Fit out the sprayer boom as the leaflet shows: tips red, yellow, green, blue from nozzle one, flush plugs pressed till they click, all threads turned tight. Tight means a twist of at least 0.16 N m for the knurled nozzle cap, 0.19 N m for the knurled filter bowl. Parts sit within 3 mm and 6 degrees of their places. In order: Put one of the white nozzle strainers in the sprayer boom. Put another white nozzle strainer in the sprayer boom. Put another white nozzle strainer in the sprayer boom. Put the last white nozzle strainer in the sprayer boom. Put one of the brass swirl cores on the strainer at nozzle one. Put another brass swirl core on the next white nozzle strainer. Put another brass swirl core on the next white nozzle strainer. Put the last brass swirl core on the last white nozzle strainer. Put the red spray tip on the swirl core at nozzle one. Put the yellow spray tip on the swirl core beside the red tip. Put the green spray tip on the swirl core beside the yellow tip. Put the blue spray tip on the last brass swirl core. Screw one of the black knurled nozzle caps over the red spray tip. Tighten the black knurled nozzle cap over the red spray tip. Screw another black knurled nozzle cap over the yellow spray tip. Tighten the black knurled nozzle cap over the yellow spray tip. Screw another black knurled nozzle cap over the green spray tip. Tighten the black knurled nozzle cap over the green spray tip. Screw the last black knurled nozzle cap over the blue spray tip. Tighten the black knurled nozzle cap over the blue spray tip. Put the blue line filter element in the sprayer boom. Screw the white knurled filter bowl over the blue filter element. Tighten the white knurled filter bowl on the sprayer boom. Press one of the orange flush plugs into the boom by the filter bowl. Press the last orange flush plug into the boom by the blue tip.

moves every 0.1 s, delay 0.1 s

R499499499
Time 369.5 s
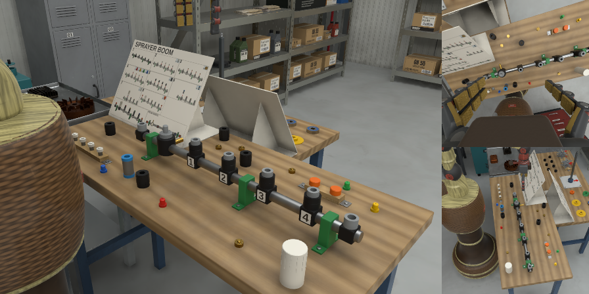C526 R486543501501600500555500417132e405425455

B501495500
B503482500
R501498497 B506466500
B509454500
B510449500
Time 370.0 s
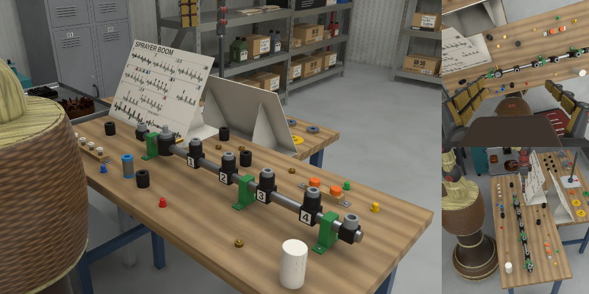C526 R492543495501600500555499417132e410426450

B509451500
B507461500
B504478500
R494498504
hold
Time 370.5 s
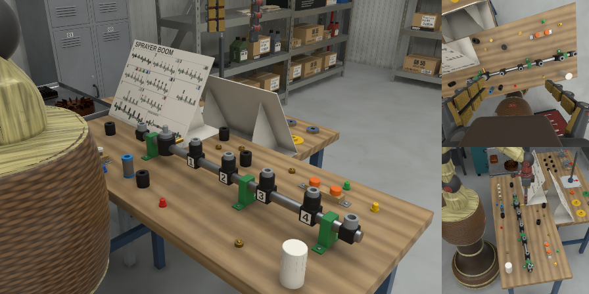C526 R507543479500600501555501417132e425425435

hold
hold
hold
hold
hold
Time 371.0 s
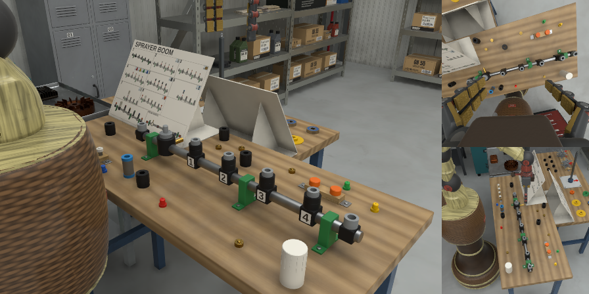C526 R506543480500600500555500417132e425426435

hold
R493500502500499500460
R488503505500499500460
R477510510500499500460
R468516515500498500500
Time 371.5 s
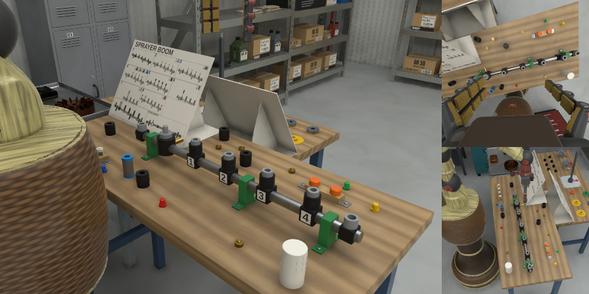C526 R503545482501600500556500417130e424425435

R460522519500498500460
R456524521501498500460
R454526521501498500460
R454526521501498500460
R454526521501498501460
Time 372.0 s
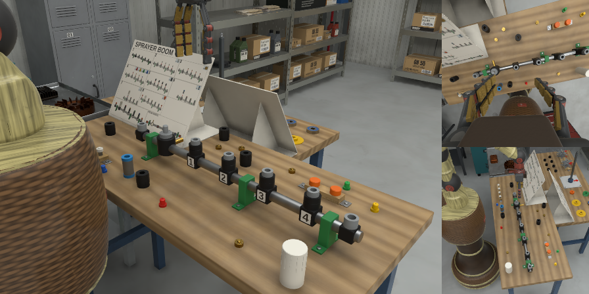C526 R482557493501600500559499419088e419426437

R455525522501497501460
R455525522501497501462
R454526521501497501500
R454526521
R454526521501498501500
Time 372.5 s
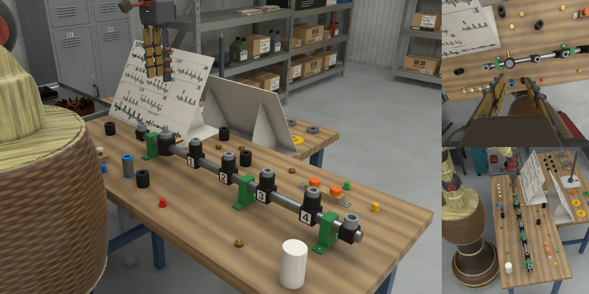C526 R459571505501600499562499422042e416428444

R455526522501497501500
R455526522501497501500
R454526522501498501500
R454526522501498501500
R454526522501497501500
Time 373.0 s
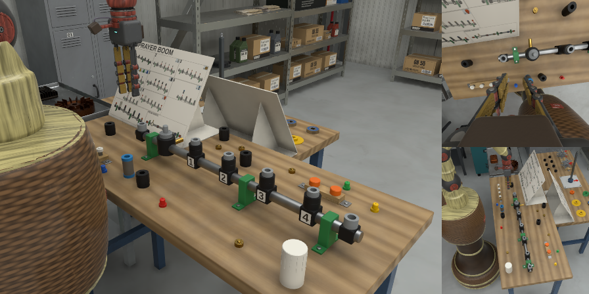C526 R436585517501600499565499424036e413433456

R455526522501497501500
R455525522
R454526522501498501500
R454526521501498501500
R454526522501498501500
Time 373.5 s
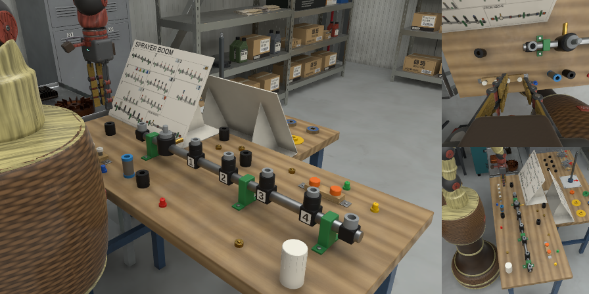C526 R413599528501600499568498427036e405441472

R455525522501498501500
R456525522501498501500
R461523519501498501500
R466520516501498501500
R476517511
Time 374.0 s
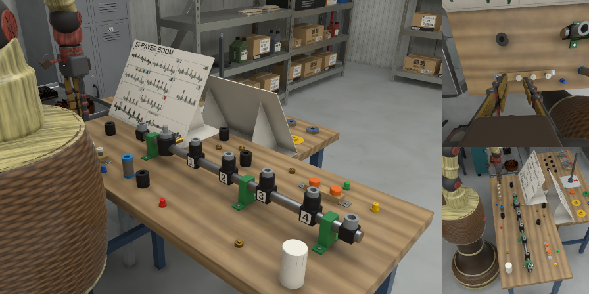C526 R391613539501600499571498429036e394452487

R484514507
R493510503501499501500
R498505501
R500502499501500501500
hold
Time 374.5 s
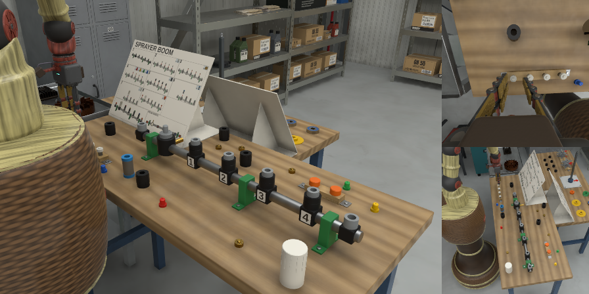C526 R385619542501600499572499431036e390458493

hold
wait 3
R500497498
hold
R500497498
hold
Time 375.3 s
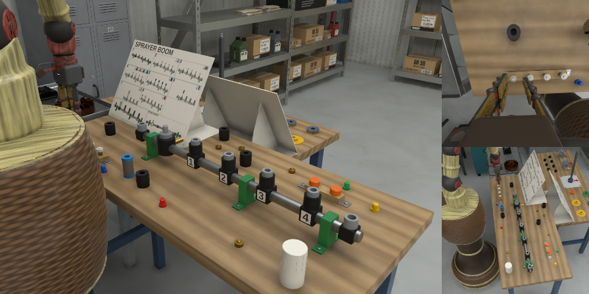C526 R385619542500600500572500430036e390458492

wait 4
R496505499
R494512499
R494518498
R496518499
R498514498
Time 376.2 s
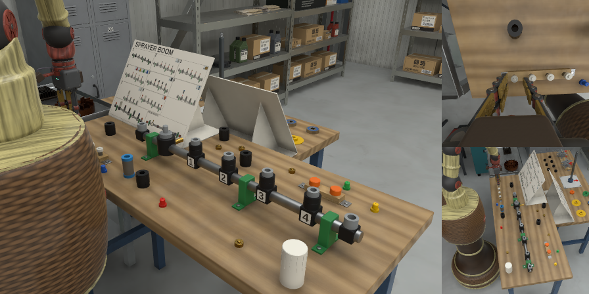C526 R384623542500600500572500430036e389461495

R500508498
hold
hold
hold
R499498499500500500464
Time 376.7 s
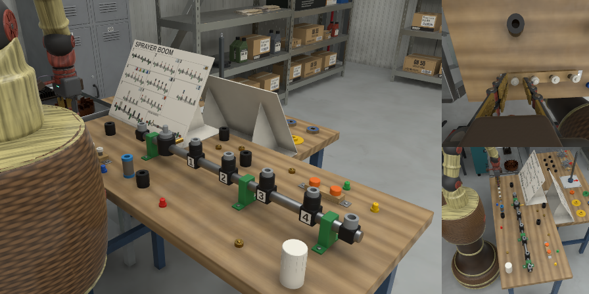C526 R383628542500600500572500430036e388464497

hold
hold
hold
hold
hold
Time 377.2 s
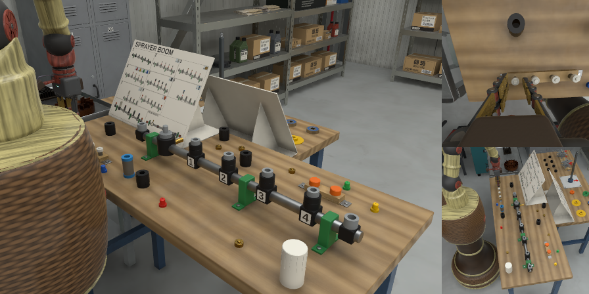C526 R383628542500600500572500430032e388464497

hold
R500499499
hold
hold
hold
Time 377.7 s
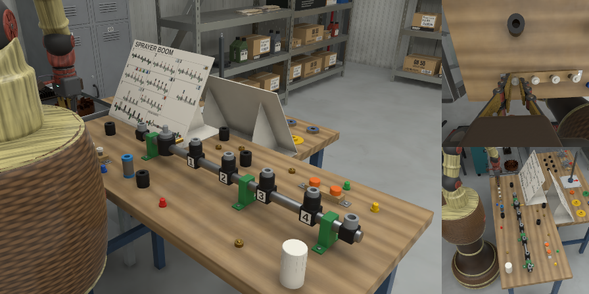C526 R383628542500600500572500430017e388464497

hold
R500493499
R500487499
R501479498
R504476496
R510475493
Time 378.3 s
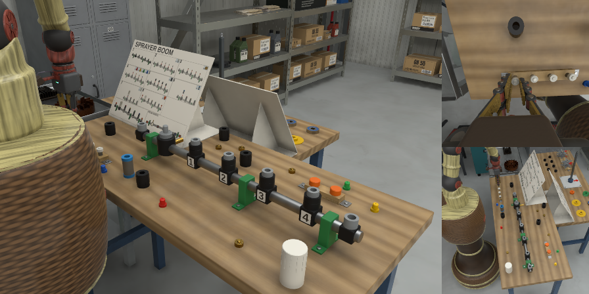C526 R383624542500600500572500430017e389461495

R518477489
R527478485
R535479481
R542481477
R546483474
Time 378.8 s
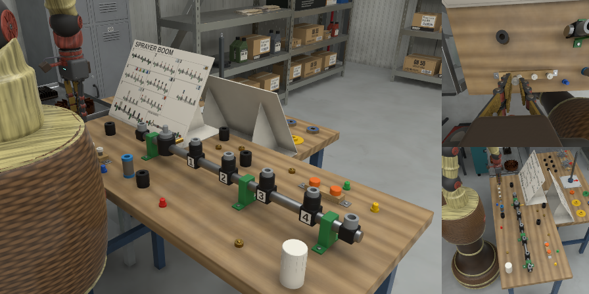C526 R394613537500600500572500430017e396452486

R548484473
R548484473
R548484473
R548484473
R548484473
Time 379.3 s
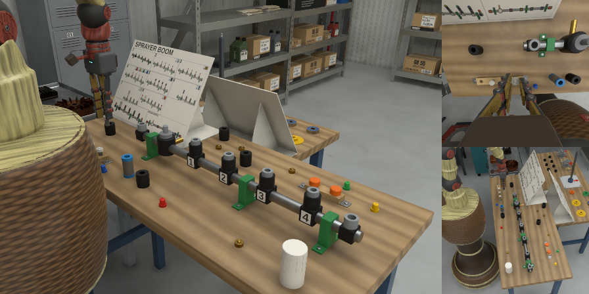C526 R418605524499600500572501430017e409444474

R548484473
R548484473
R549484473
R550486473
R550489473
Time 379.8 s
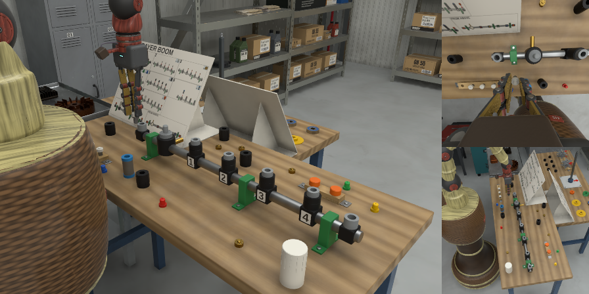C526 R443597510499600501572501430017e419439462

R549493472
R550496472
R549499473
R546500474
R540500477500500499500
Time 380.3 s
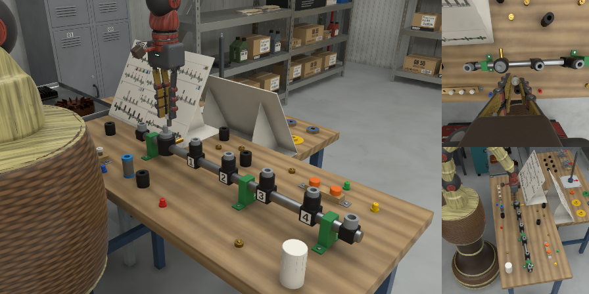C526 R466595498499600500572501430017e430438455

R533501481
R523504487
R514507492
R506507496
R502506498
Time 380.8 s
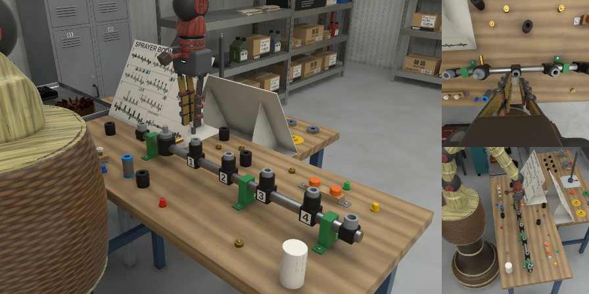C526 R483597489500600500572500430017e438440452

hold
hold
hold
hold
R500499499
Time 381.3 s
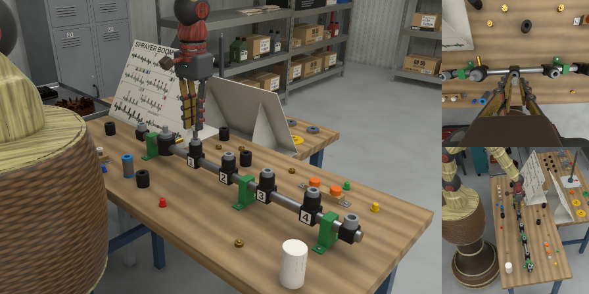C526 R484599488500600500572500430017e439441453

hold
hold
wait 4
R499500500
R499501501
R499502500
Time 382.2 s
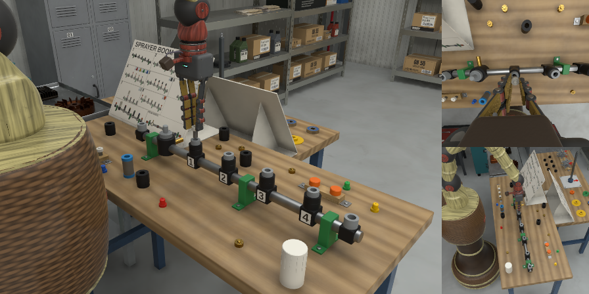C526 R484599489500600500572500430017e440442453

R500502499
R500502498
R500502498
R499503499
R499505499
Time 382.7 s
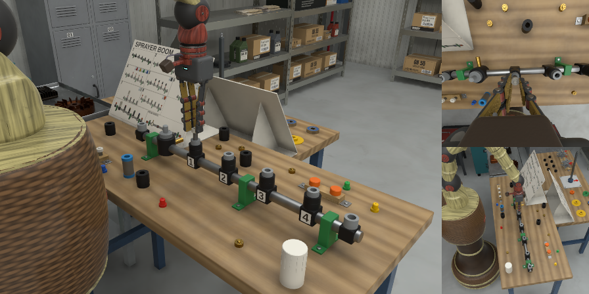C526 R484601489500600500572500430017e441443454

R499507499
R500507498
R500506498
R500505499
R499503499
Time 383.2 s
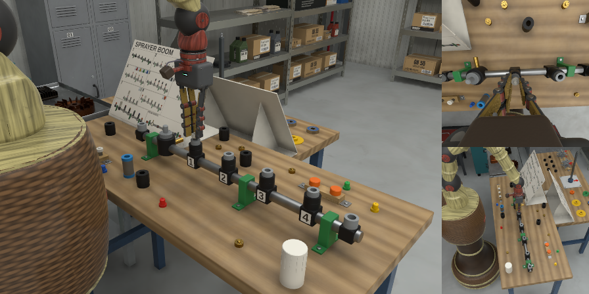C526 R483604489500600500572500430017e443445456

R500502499
hold
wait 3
R499499498500500500517
hold
hold
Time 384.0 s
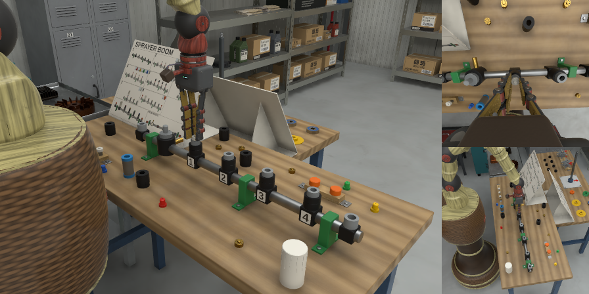C526 R484606489500600500572500430017e443446457

hold
hold
R500498499
hold
hold
hold
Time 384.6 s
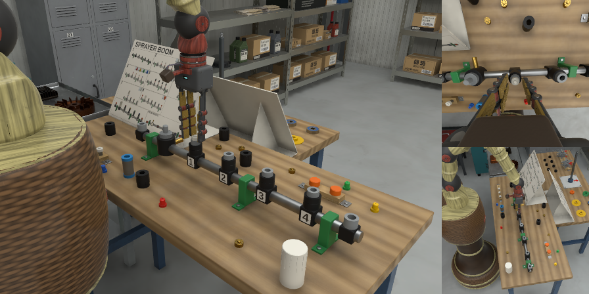C526 R483606489500600500572500430034e443446457

hold
R500492499
R499485499500500500503
R496480501
R492481502
R486486505
R481492508
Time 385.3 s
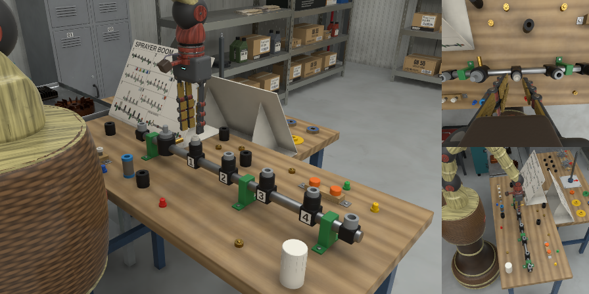C526 R482600490501600500572500430035e439442454

R474496512
R467498515
R458501518
R453503521
R450505522
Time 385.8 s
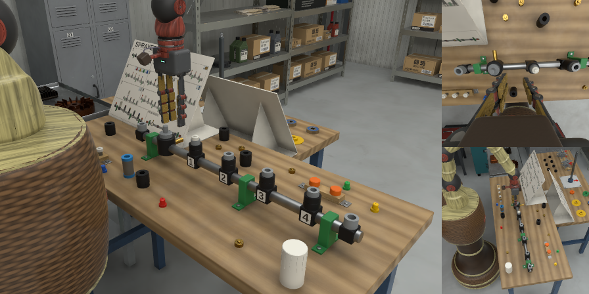C526 R468598497501600500572499430037e431440457

R451507522
R451509523
R451512522
R451513522
R451513522
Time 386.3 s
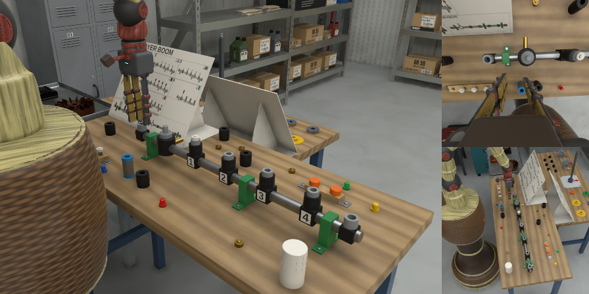C526 R442603509501600499572499430037e420441466

R451513523
R451514522
R452514522
R452513522
R453513521
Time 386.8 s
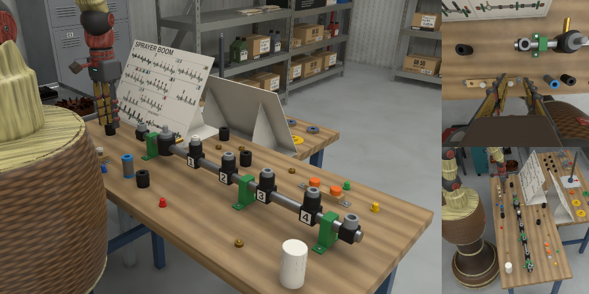C526 R420610520501600499572499430037e408447478

R455513520
R460511518
R466510515
R476509510
R485509506
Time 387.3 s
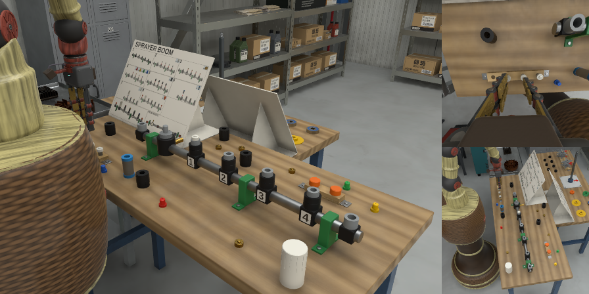C526 R396617532501600500572499430037e396454487

R493507502
R498505501
R500503499
R500500499500500500500
hold
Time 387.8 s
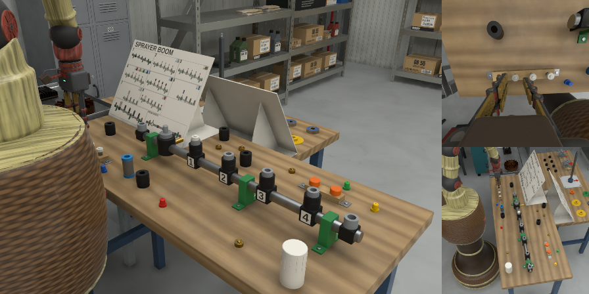C526 R392621534500600500572500430037e394457490

hold
hold
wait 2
R499504498
R499509498
R500513498
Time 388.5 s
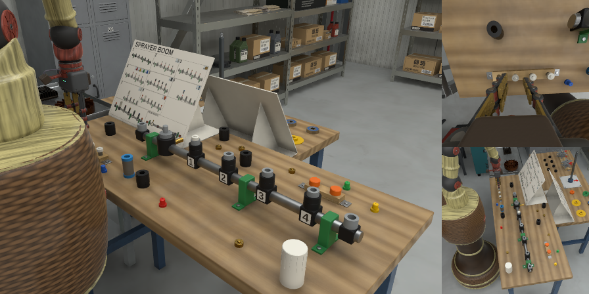C526 R392622534500600500572500430037e394458491

R500511499
R500509499
R500504499
R500501498
hold
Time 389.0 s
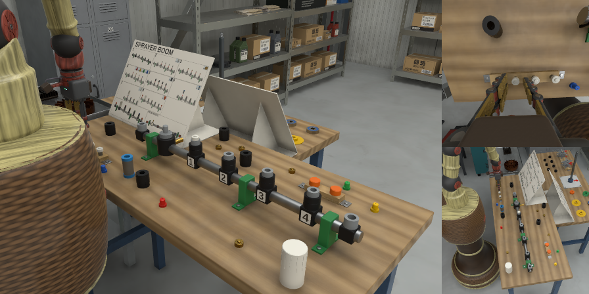C526 R392627534500600500572500430037e394462494

hold
R500499499500500500462
hold
hold
hold
hold
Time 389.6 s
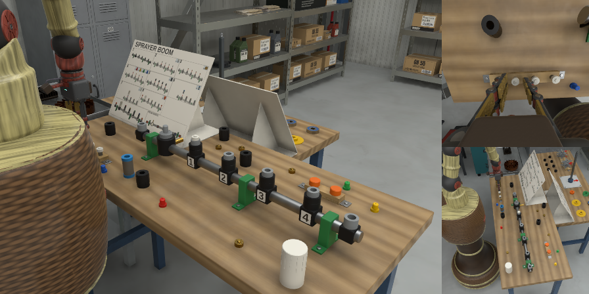C526 R392628534500600500572500430037e394462494

hold
hold
hold
hold
hold
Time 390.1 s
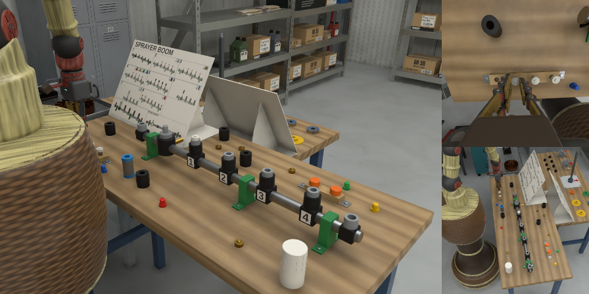C526 R392628534500600500572500430018e394462494

hold
hold
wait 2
R499493499
R500486498
R502478498
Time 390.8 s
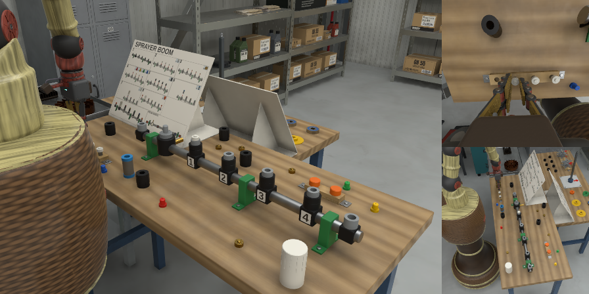C526 R392627534500600499572500430017e394462494

R505475496
R510476493
R516479490
R526480485
R534481480
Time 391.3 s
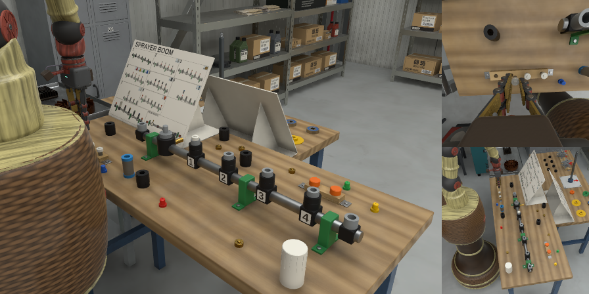C526 R396617531500600500572500430017e397453486

R541482474
R546483471
R549484470
R549484470
R549485470
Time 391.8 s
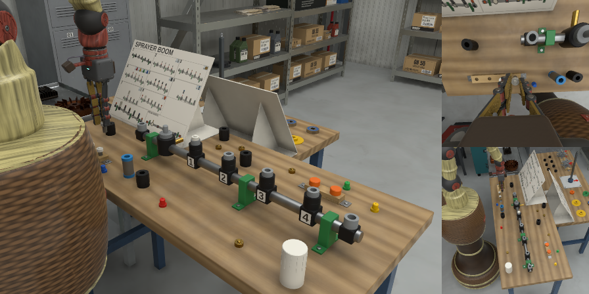C526 R417608519499600500572501430017e409445475

R549485470
R550485471
R550484470
R550484471
R550484470
